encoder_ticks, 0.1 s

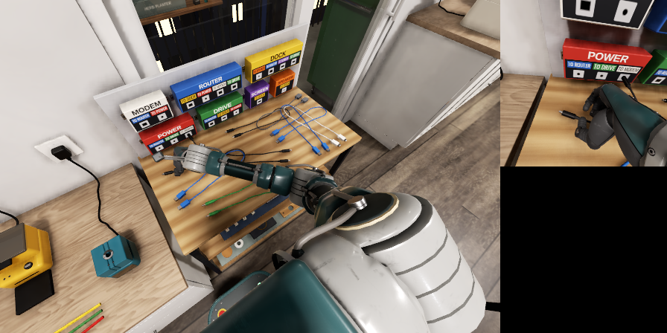R joints 27 26 -46 90 14 -53 77, 600 -41 16, 14 45 -88, 95 -32 -1, 5, tips 18 32 106, 18 62 108, 6 43 74, -10 40 66, -21 39 60. Torso joints 756. Base. Head -34 57. Camera 111 -42 663, 44 -30 -84, -57 -83 0
2360,2349,1522,3077,2202,1442,2919,5,18,32,106,18,62,108,6,43,74,-10,40,66,-21,39,60,756,0,0,2048,1657,2700

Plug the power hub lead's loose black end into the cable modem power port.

2363,2341,1520,3067,2203,1445,2915,5,18,32,106,18,62,108,7,43,73,-10,40,66,-21,39,60,756,0,0,2048,1657,2700
